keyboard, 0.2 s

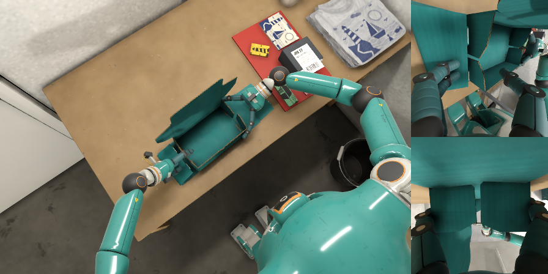R 95 1070 347, -72 44 -54, 60 0 -80, 126, tips 0 -85 139, 12 82 141, -12 86 138. L -77 1039 185, 54 71 44, 55 -70 45, 72, tips 0 45 145, 12 -43 147, -12 -45 147. Base. Camera 1112, 0 97 25, 100 0 0

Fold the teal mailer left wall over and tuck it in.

L> a20 r11 s15 k1
